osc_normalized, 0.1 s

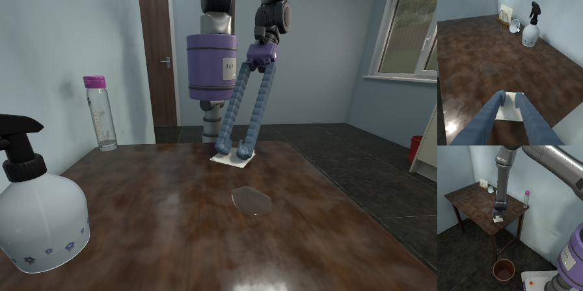R 586 -566 775, 10 -57 -81, -99 -16 0, 32. Camera 880 -979 983, -60 71 -37, 76 65 0

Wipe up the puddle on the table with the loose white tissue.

[0.020, -0.016, 0.000, 0.000, 0.000, 0.000, 0.70]
